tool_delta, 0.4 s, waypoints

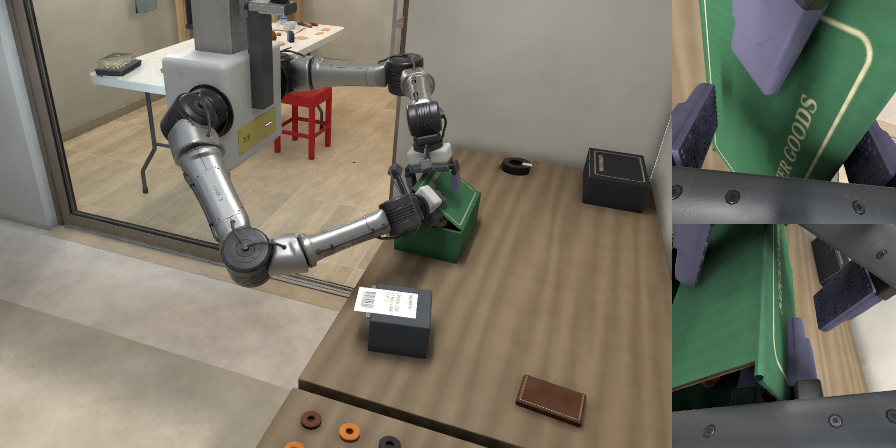R 254 612 1208, 59 19 78, 52 -84 -19, 9. L 254 602 1257, 23 97 -9, -90 25 36, 94. Base. Camera 739, 1 49 87, 100 -3 0

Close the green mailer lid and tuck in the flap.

R501487501497501489496 L499503511502499499500 B500500500
